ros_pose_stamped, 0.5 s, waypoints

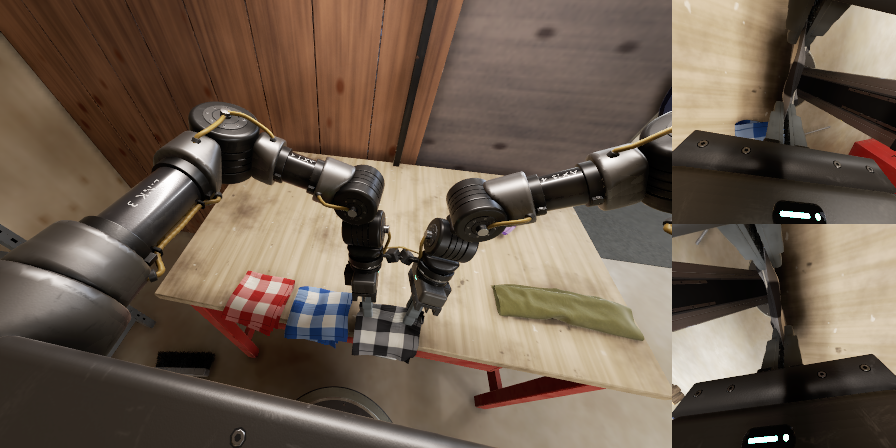R 353 -107 879, -40 16 -90, 92 3 -40, 4. L 354 -17 879, -39 -16 -90, -92 3 39, 4. Base. Camera 125 14 1448, 63 12 -77, 18 -98 0
right_pose: {position: {x: 0.3532, y: -0.1074, z: 0.8790}, orientation: {x: -0.690, y: -0.690, z: 0.085, w: 0.202}}
right_gripper: {position: 0.0036}
left_pose: {position: {x: 0.3537, y: -0.0170, z: 0.8791}, orientation: {x: 0.690, y: -0.690, z: -0.084, w: 0.202}}
left_gripper: {position: 0.0039}
base: {forward: 0.0000, left: 0.0000, turn_left: 0.000}

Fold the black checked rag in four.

right_pose: {position: {x: 0.3741, y: -0.1073, z: 0.8600}, orientation: {x: -0.689, y: -0.688, z: 0.092, w: 0.208}}
right_gripper: {position: 0.0009}
left_pose: {position: {x: 0.3750, y: -0.0172, z: 0.8603}, orientation: {x: 0.689, y: -0.687, z: -0.094, w: 0.209}}
left_gripper: {position: 0.0000}
base: {forward: 0.0001, left: 0.0000, turn_left: 0.000}
